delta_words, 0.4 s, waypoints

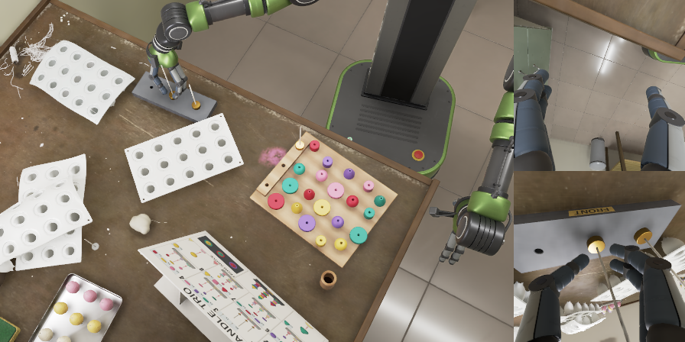R -327 1301 790, 4 89 -45, 91 -22 -35, 27, tips 0 -23 146, 12 22 147, -12 21 147. L 413 1263 344, 0 100 0, 28 0 96, 126, tips 0 75 145, 12 -74 147, -12 -74 147. Camera 1357, -5 92 38, 100 6 0

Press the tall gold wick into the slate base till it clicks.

R right 0 close 13t500507500i500492500m500494500 L right 1 tipaway 0
